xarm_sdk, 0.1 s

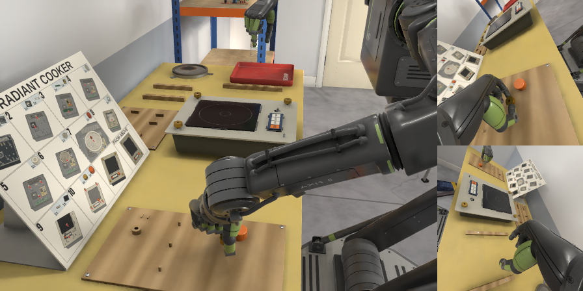R 380 -323 199, 0 0 -100, 54 84 0, 32, tips 15 14 125, 15 79 126, 6 44 75, -10 40 67, -22 39 60. L 366 436 20, 1 -1 -100, -39 92 -1, 7, tips 18 -30 107, 18 -61 108, 7 -44 68, -10 -40 60, -21 -40 54. Base. Camera 274 964 506, 17 -87 -47, -98 -19 0
right.set_servo_cartesian([379.8, -322.9, 198.8, -180.0, 0.3, 147.6])
right.set_gripper_position(281)
right.move_thumb(15.1, 14.5, 124.6)
right.move_index(15.0, 78.9, 125.8)
right.move_middle(6.2, 43.5, 74.5)
right.move_ring(-9.6, 40.4, 66.5)
right.move_little(-21.5, 39.1, 59.9)
left.set_servo_cartesian([365.8, 436.1, 20.5, -179.5, 0.1, -156.9])
left.set_gripper_position(64)
left.move_thumb(18.3, -30.5, 106.6)
left.move_index(17.9, -61.5, 108.2)
left.move_middle(6.7, -43.9, 67.9)
left.move_ring(-9.6, -40.1, 60.4)
left.move_little(-20.7, -39.8, 54.4)
base.move(0.0, 0.0, 0.0)

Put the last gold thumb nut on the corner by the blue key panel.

right.set_servo_cartesian([379.7, -323.0, 198.8, -180.0, 0.3, 147.6])
right.set_gripper_position(279)
right.move_thumb(15.7, 14.8, 124.7)
right.move_middle(6.2, 43.5, 74.6)
right.move_ring(-9.6, 40.5, 66.6)
right.move_little(-21.4, 39.1, 59.9)
left.set_servo_cartesian([358.5, 400.5, 31.6, -179.5, 0.1, -162.4])
left.set_gripper_position(0)
left.move_thumb(18.0, -34.6, 104.1)
left.move_index(19.2, -54.0, 104.8)
left.move_middle(6.6, -43.9, 65.8)
left.move_ring(-9.6, -40.1, 58.0)
left.move_little(-20.6, -39.8, 52.8)
base.move(0.0, -0.1, 0.0)
